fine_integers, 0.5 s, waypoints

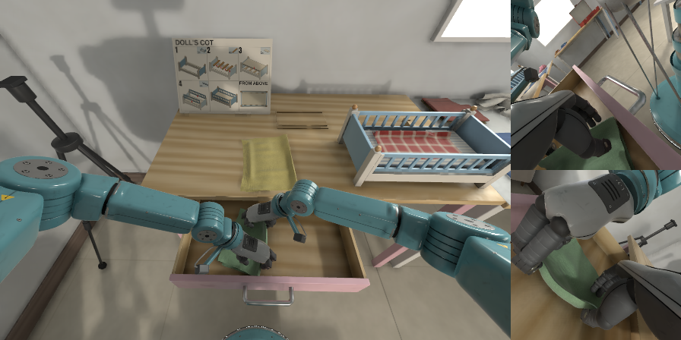R 462 -13 708, 14 -2 -99, 13 99 0, 34, tips 15 22 124, 21 71 125, 4 72 125. L 345 1 709, 0 0 -100, 12 99 0, 34, tips 15 -22 125, 21 -72 125, 4 -72 125. Base. Head 0 49. Camera 165 0 1312, 66 0 -75, 0 -100 0
46234,-1343,70844,1882,29941,-163,3422,1530,2221,12406,2083,7112,12497,443,7174,12509,34506,102,70857,1839,31354,23,3444,1523,-2212,12455,2071,-7161,12528,379,-7152,12516,0,0,0,-7,8487

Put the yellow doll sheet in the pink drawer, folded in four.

46182,-6280,76411,1885,29939,-159,3402,1528,2210,12384,2091,7137,12473,367,7227,12546,35139,-2768,77030,1848,31349,25,3418,1519,-2226,12455,2058,-7226,12502,376,-7133,12511,10,17,0,-12,8485
